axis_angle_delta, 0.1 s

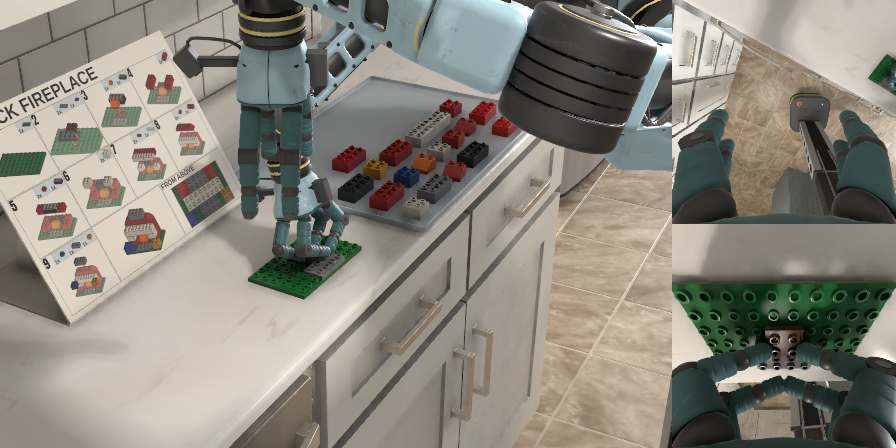R 459 -122 930, -29 14 -95, -45 -90 0, 20, tips 19 -18 109, 19 18 109, -19 6 108, -19 -6 109. L 452 291 1274, 0 0 -100, 0 -100 0, 112, tips 19 66 131, 19 -66 131, -19 -66 131, -19 66 131. Base. Camera 315 1206 1726, 8 -87 -48, -100 -8 -1

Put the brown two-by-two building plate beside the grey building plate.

right position: 0.0 0.0 -0.3; rotation: -0.40 -0.92 0.00 0.3; gripper: 0.5; thumb: 0.0 0.2 -0.1; index: 0.0 -0.5 -0.3; middle: 0.0 -0.3 -0.2; ring: 0.0 0.2 -0.2
left position: 0.0 0.0 0.0
base: 0.0 0.0 0.0
